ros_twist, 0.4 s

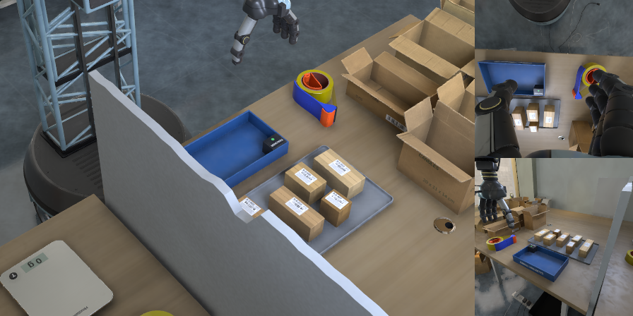R 562 157 246, 0 0 -100, -1 100 0, 141, tips 0 -84 177, 30 81 179, 0 81 179, -30 81 179. Base. Camera 1669 -936 1448, -51 47 -72, 65 76 4

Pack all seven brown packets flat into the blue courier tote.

twist: {linear: {x: 0.217, y: -0.054, z: -0.061}, angular: {x: 0.01, y: 0.00, z: 0.03}}
gripper: {position: 0.114}
thumb: {thumb_x: 0.000, thumb_y: 0.020, thumb_z: -0.001}
index: {index_x: 0.000, index_y: -0.036, index_z: -0.001}
middle: {middle_x: 0.000, middle_y: -0.036, middle_z: -0.001}
ring: {ring_x: 0.000, ring_y: -0.036, ring_z: -0.001}
cmd_vel: {linear: {x: 0.000, y: 0.000}, angular: {z: 0.000}}
